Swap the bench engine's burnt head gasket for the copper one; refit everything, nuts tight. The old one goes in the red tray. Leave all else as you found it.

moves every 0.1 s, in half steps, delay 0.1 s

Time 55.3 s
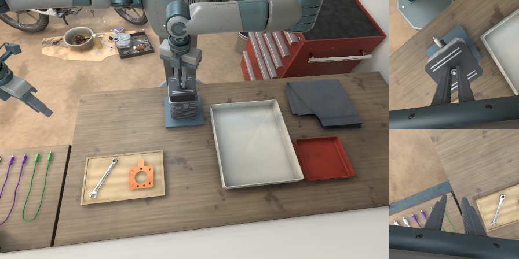C564 R373653337500600500591500459033e336597413 L493655371500600500594500466012e577587384

L502498502500356500500e489454517
L502498502500352500500
L502498502500352500500
L502498502500350500500e486450521
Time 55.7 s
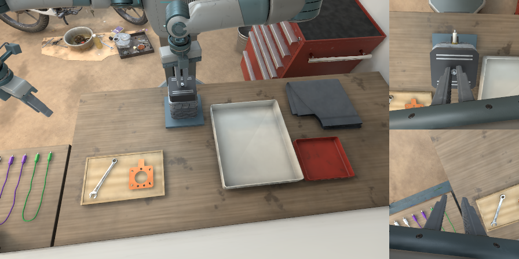C564 R373653337500600500591500459033e336597413 L493655371500600500593500537012e576579387

L502498502498350500500
L502498502498350500500
L502498502498358500500e482450521
L502498502498396500500
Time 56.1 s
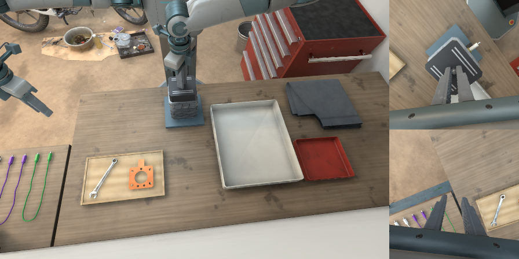C564 R373652337500600500591500459033e337598413 L493655371500600500534500594012e574571391

L502498502498450500510
L502498502498524500506
L502498502500584500500e511534483
L502498502500624500500
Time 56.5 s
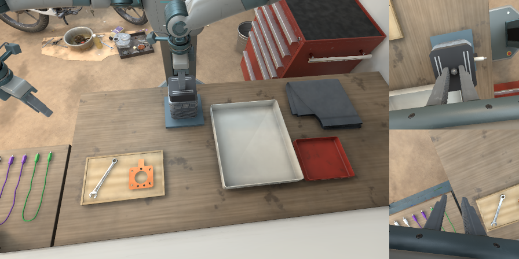C564 R373653337500600500591500459033e337597413 L493655371500600499496501600018e573567393

L502498502500642500500e512552475
L502500502500648500500
L502500504500650498500
L502498504500650498500e506552477
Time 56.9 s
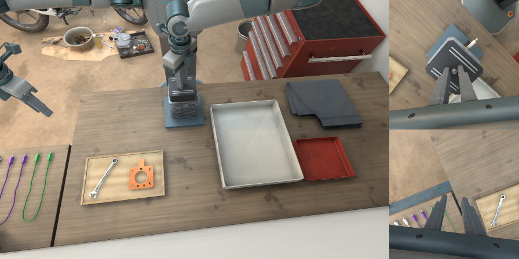C564 R373652337500600500591500459033e336597413 L493655371500600499564501577018e575575389

L502498502500650498500
L502498502500650500500e503546482
L502500502500642500500
L502498502500602500500
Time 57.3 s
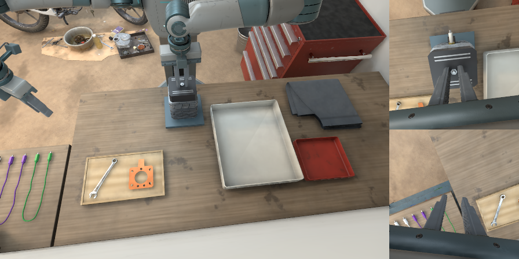C564 R373653337500600500591500459033e336597413 L493655371500600499600500504018e577583386

L502498504500550500482
L502498502500476500500
L502498502500416500500e493474509
L502498502500374500500
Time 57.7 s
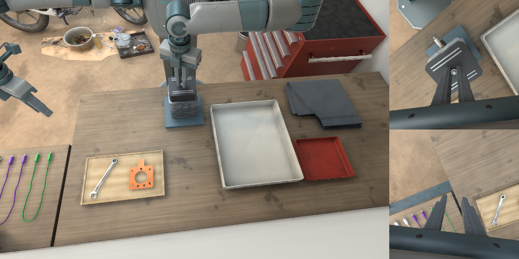C564 R373653337500600500591500459033e336597413 L493655371500600500594500466012e577586384

L502498502500358500500
L502498502500352500500e489454517
L502498502500352500500
L502498502500350500500
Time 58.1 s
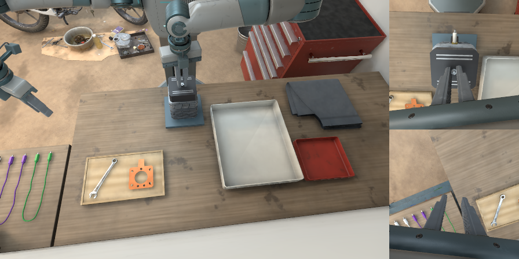C564 R373652337500600500591500459033e337597413 L493655371500600500596500527012e576580387

L502498502498350500500e484450521
L502498502498350500500
L502498502498358500500e482448523
L502498502498396502500
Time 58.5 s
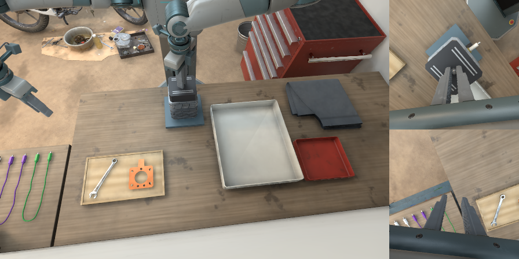C564 R373653337500600500591500459033e337597413 L493655371500600500544500590012e574572391

hold
hold
L502498502500494500500
hold
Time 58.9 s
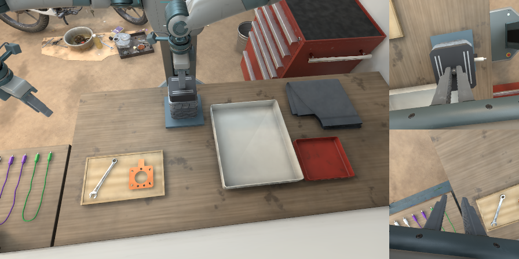C564 R373653337500600500591500459033e337597413 L493655371500600500490500600012e573567393

hold
hold
L502498502500546500510
L502498502500592500506e511534483
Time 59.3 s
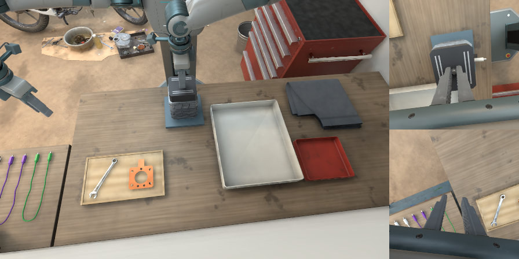C564 R373653337500600500591500459033e336597413 L493655371500600500490500600012e573567393

L502498502500630500500
L502500502500644500500
L502500502500648498500e506554473
L500500504500650498500
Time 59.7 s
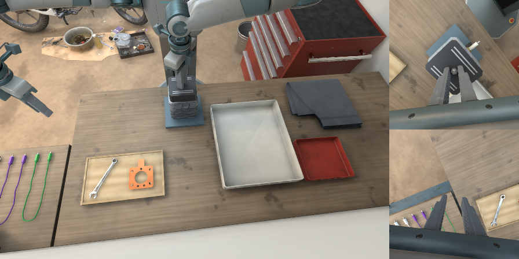C564 R373653337500600500591500459033e336597413 L493655371500600500556500583018e575573390

L500498502500650498500
L500498502500650500500e504550480
L502498502500650500500
L502498502500642500500
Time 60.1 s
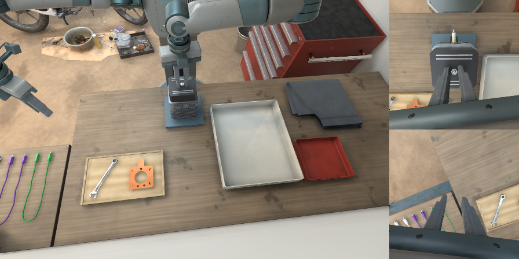C564 R373653337500600500591500459033e336597413 L493655371500600500599500514018e576581386

L502498504500602500500
L502498504500550500482
L502498502500476500500e496490502
L502498502500416500500
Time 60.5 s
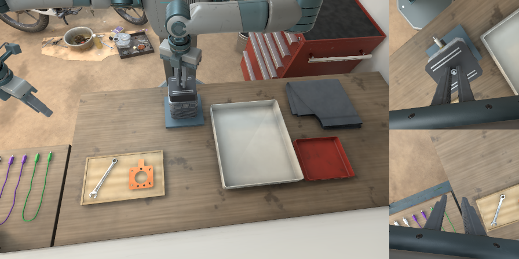C564 R373653337500600500591500459033e336597413 L493655371500600500593500463012e577587384

L502498502500374500500
L502498502500356500500e491454517
L502498502500352500500
L502498502500352500500
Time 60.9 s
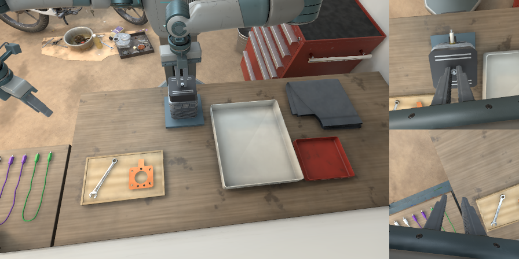C564 R373652337500600500591500459033e336597413 L493655371500600500596500528012e577582386

L502498502500350500500e487452519
L502498502500350500500
L502498502498350500500
L502498502498358500500e482450523
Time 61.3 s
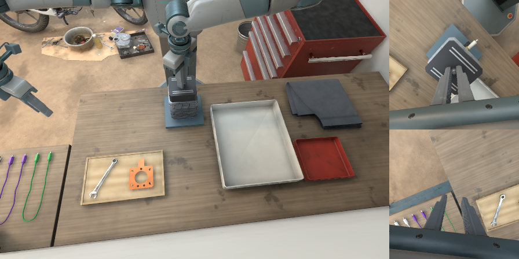C564 R373652337500600500591500459033e337597413 L493655371500600500544500590012e575574389

L502498502498396500500
L502498502498450500510
L502500502498524500506
L502500502500586500500e509532483
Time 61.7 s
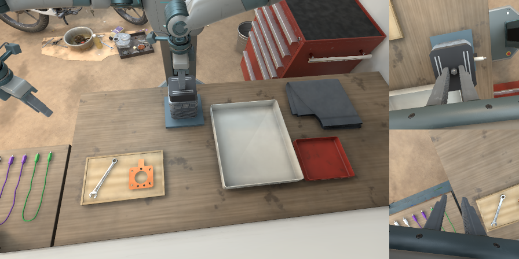C564 R373653337500600500591500459033e337597413 L493655371500600500493500600022e573567393

L502500502500626500500
L502498502500642500500
L502498502500646500500e510554475
L502498504500648500500
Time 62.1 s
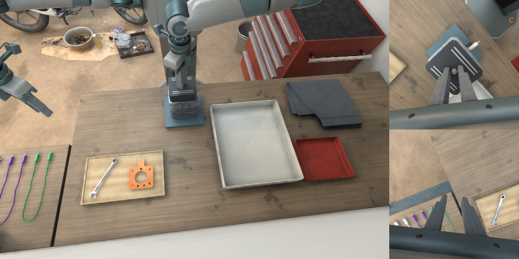C564 R373652337500600500591500459033e337597413 L493655371500600500556500583018e575573390

L502498504500650498500
L502498502500650498500e504550478
L502498502500650498500
L502498502500642500500
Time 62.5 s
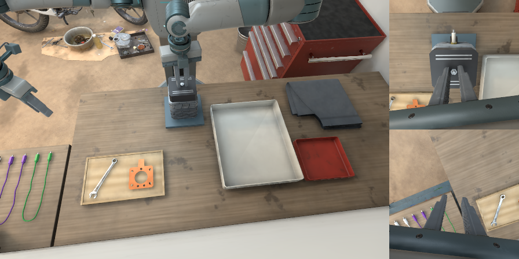C564 R373652337500600500591500459033e336597413 L493655371500600500599500514018e577581386

L502500502500602500500e501532488
L502500502500550500482
L502498502500476500500
L500498504500416500500
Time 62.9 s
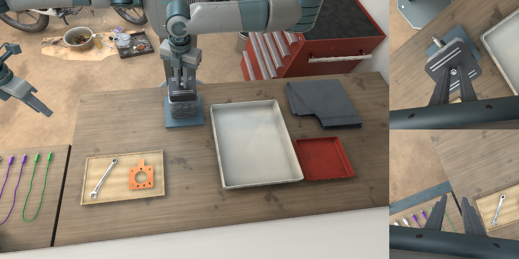C564 R373653337500600500591500459033e336597413 L493655371500600500593500463018e577587384

L500498504500374500500e493462513
L500498504500358500500
L502498502498352500500
L502498502498352502500e491454519
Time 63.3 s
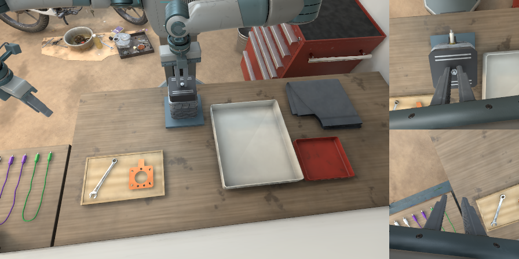C564 R373652337500600500591500459033e336597413 L493655371501600500596499528013e576582386

L502498502498350502500
L502498502500350502500e488450523
L502498502500350502500
L502498502498358500500
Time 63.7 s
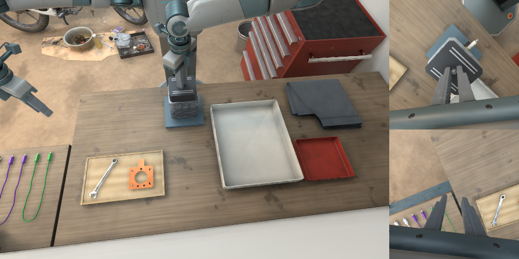C564 R373653337500600500591500459033e336597413 L493655371500600500544500590013e575574389

L502498502498398500500
L502498502498442500500
hold
hold
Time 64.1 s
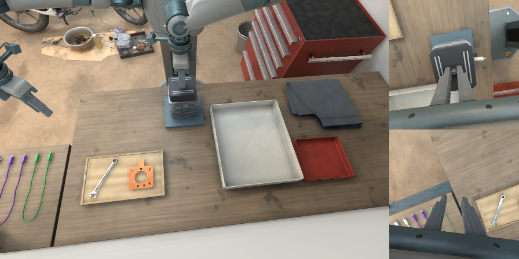C564 R373653337500600500591500459033e337597413 L493655371500600500491500600013e573568392

hold
hold
L502498502500548500510e503516492
L502498502500594500504
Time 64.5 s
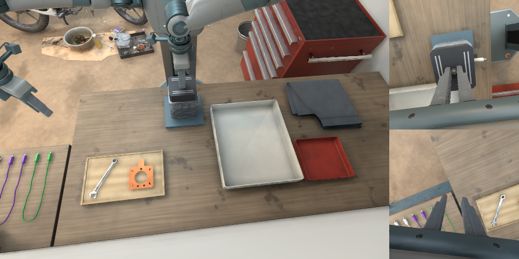C564 R373652337500600500591500459033e337597413 L493655371500600500490500599013e573568393

L502498502500632500500
L502498502500644500500e512554473
L502500502500650500500
L502500502500650500500e506550477
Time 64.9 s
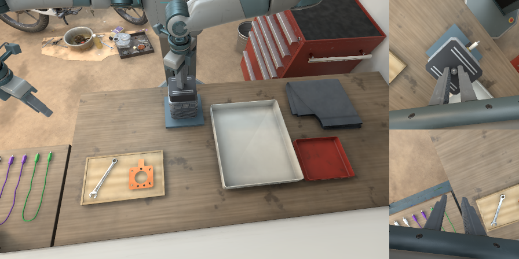C564 R373652337500600500591500459033e337597413 L493655371500600500556500583017e575574390

L502500504500652500500
L502498502498644500500
L502498502498604500500
L502498502500550500482
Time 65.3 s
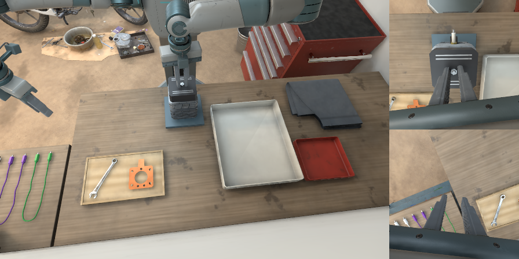C564 R373653337500600500591500459033e336597413 L493655371500600500599500515017e577582386

L502498502500476498500e492490501
L502498504500414498500
L502498504500374500500e489456515
L502498504500356500500
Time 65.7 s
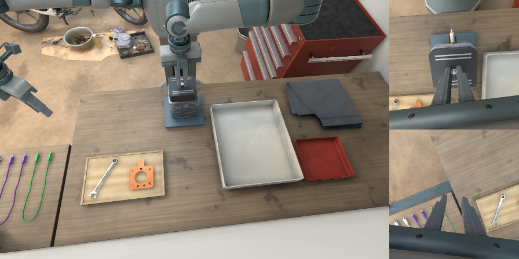C564 R373652337500600500591500459033e336597413 L493655371500600499596500528012e577582386

L502498504500350502500
L502498504500350500500e486450521
L500498502500350502500
L500498502500356500500
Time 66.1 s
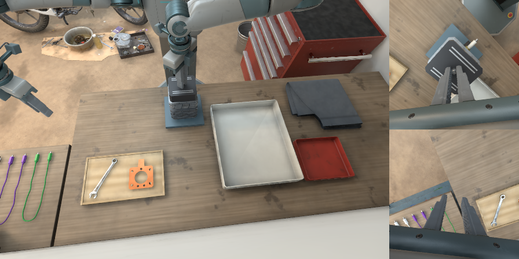C564 R373653337500600500591500459033e336597413 L493655371500600500545500589012e575574389

L500498502498396500500e485464517
L500498502498448500510
L500498502498522500506
L502498502500584500500e511532483
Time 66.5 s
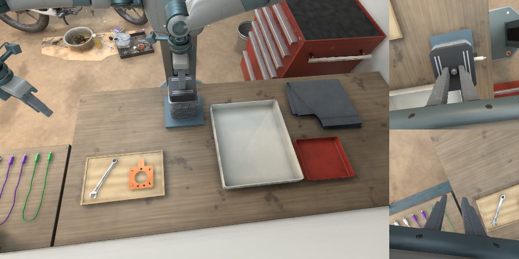C564 R373653337500600500591500459033e337597413 L493655371501600500493500600022e573568392

L504498502500626500500
L504498502500644500500e514552475
L502498502500648500500
L500498502500648500500
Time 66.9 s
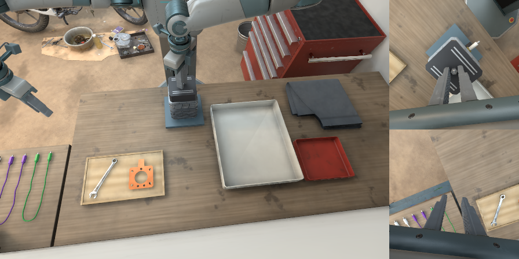C564 R373652337500600500591500459033e336597413 L493655371500600499547500588018e575573390

L500500502500648498500e504552478
L502500502500650498500
L502500504500650498500e503546482
L502498504500642500500
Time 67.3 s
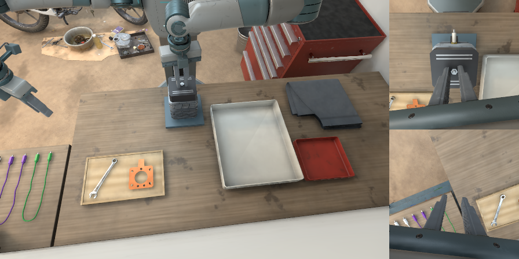C564 R373653337500600500591500459033e336597413 L493655371500600499599500514018e577582386

L502498504500604500500
L502498502500550500482
L502498502500476500500e496492502
L502498502500414500500
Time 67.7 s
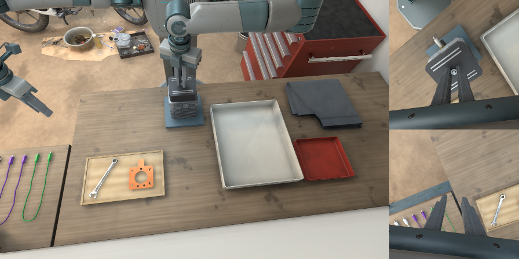C564 R373652337500600500591500459033e336597413 L493655371500600500593500463012e577587384

L502498502500374500500
L502498502500358500500e493458515
L502498502500352500500
L502498502500352500500e489450519
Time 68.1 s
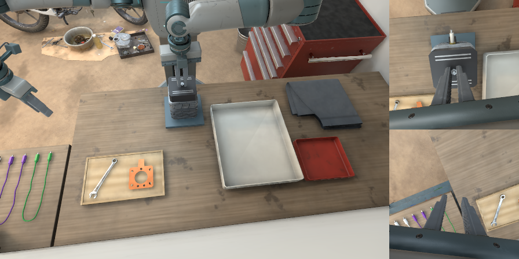C564 R373652337500600500591500459033e336597413 L493655371500600500596500528012e577583386

L502498502500350500500
L502498502498350500500
L502498502498350500500e486448523
L502498502498358500500
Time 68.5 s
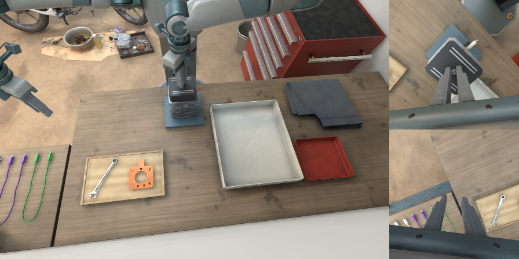C564 R373653337500600500591500459033e337597413 L493655371500600500544500590012e575574389

L502498502498398502500
L502498502498442500500
hold
hold
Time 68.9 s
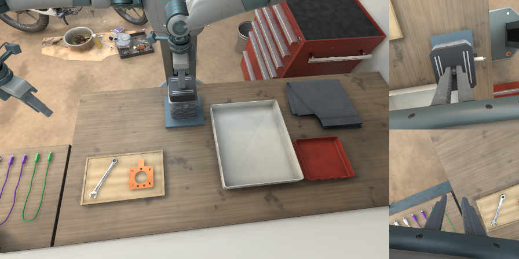C564 R373653337500600500591500459033e337597413 L493655371500600500491500600012e573568392

hold
hold
L502498502500546500510e503518490
L502498502500594500506
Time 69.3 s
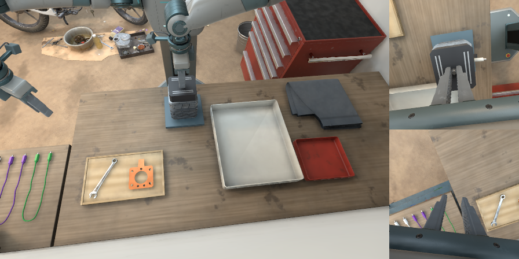C564 R373653337500600500591500459033e337597413 L493655371500600500490501600014e573568392

L502498502500630500500e512548477
L502500502500644500500
L502500502500648500500
L502500502500650498500e506552475
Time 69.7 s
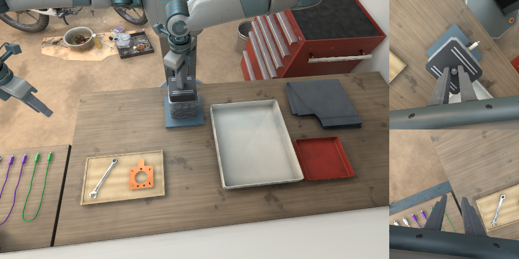C564 R373653337500600500591500459033e336597413 L493655371500600500556500583018e575574390

L502500502500650498500
L502498502500650498500
L502498504500648500500e503548482
L502498502500642500500
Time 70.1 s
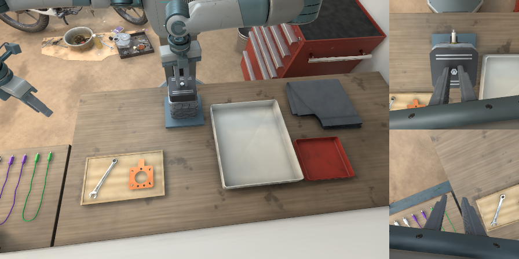C564 R373652337500600500591500459033e336597413 L493655371500600500597500524018e577582386

L502498504500602500500
L502498504500550500482
L502498502500476500500
L502498502500416500500e495474508
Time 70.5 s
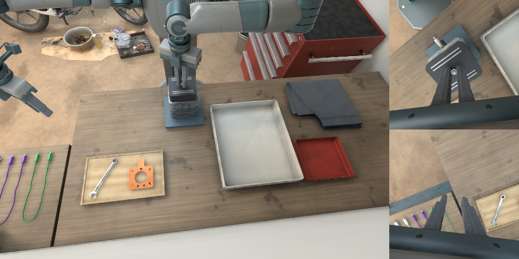C564 R373653337500600500591500459033e336597413 L493655371500600500593500463012e577588384

L502498502500374500500
L502498502500358500500
L502498502500352500500e491452517
L502498502500352500500
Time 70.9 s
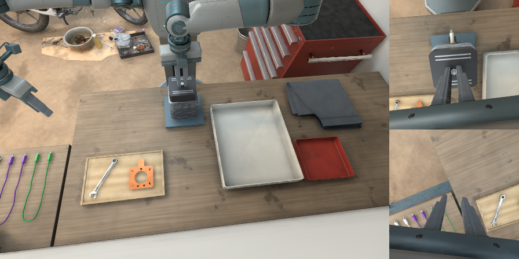C564 R373652337500600500591500459033e336597413 L493655371500600500596500527012e577583386

L502498502500350500500
L502498502498350500500e486450521
L502498502498350500500
L502498502498358500500e482448523
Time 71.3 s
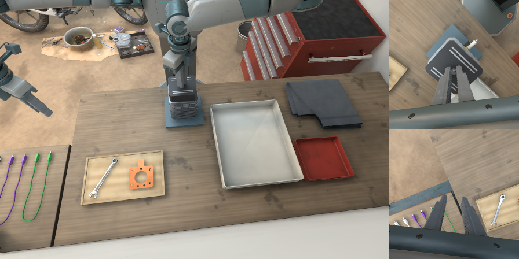C564 R373653337500600500591500459033e336597413 L493655371500600500544500590012e575575389

L502498502498396500500
L502498502498448500510
L502498502500516500506
L502498502500570500500
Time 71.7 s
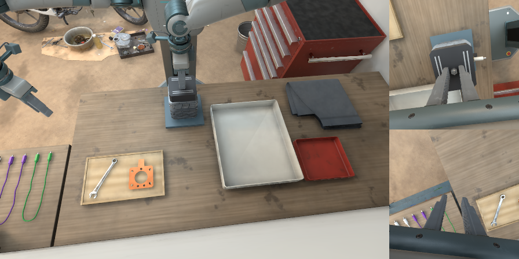C564 R373652337500600500591500459033e337597413 L493655371500600500493500600022e573568392

L502498502500604500500e511540481
L502500502500618500500
L502498502500622500500
L502500504500618500500e507542481
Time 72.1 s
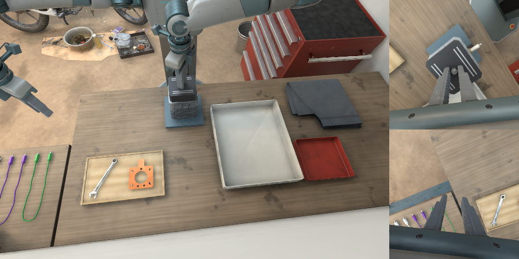C564 R373653337500600500591500459033e336597413 L493655371500600500546500589018e575573390

L502498502500586500500
L502498502500544500482
L502498502500484500500
L500498502500436500500
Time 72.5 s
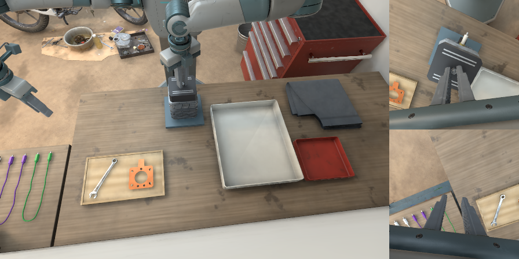C564 R373653337500600500591500459033e336597413 L493655371500600500579500561012e576578388

L502496504500404500500
L500496502500390500500e487462515
L500496502498386500500
L500494502498392500500
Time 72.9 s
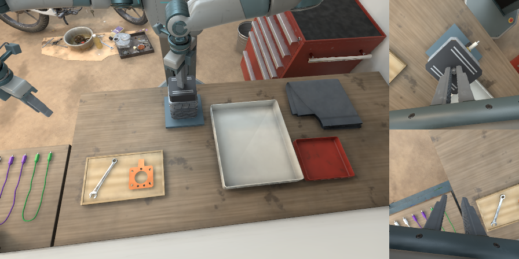C564 R373652337500600500591500459033e337597413 L493655371500600500540500592012e575574389

L502494502498420500500
L502496502
L502498502500482502500
hold
